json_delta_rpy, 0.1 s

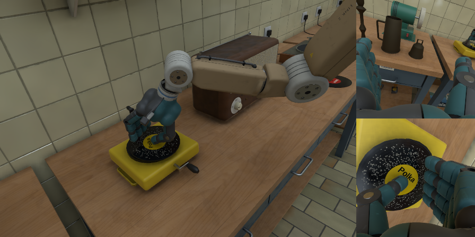R 580 -412 127, 46 -19 -87, 80 -33 50, 31, tips 0 -29 180, 43 28 183, 14 28 183, -14 28 183, -43 28 183. L 564 335 149, 70 -71 -7, -67 -69 27, 156, tips 0 97 180, 43 -93 183, 14 -93 183, -14 -93 183, -43 -93 183. Camera 422 196 559, 8 -84 -53, -100 -3 -9

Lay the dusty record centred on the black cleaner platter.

{"right": {"position": {"x": 2.0, "y": -1.3, "z": 0.5}, "grip": 0.22, "thumb": {"thumb_x": 0.0, "thumb_y": -1.1, "thumb_z": 1.3}}}
